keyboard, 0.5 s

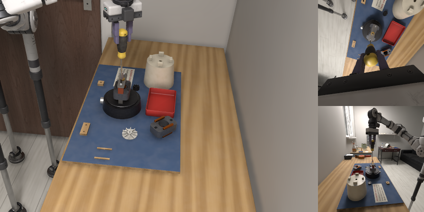R -80 503 990, 0 100 0, 86 0 50, 32. Base. Camera 827, 5 61 79, 100 -8 0

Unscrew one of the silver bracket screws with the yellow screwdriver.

> a1 f4 s3 e49 x32
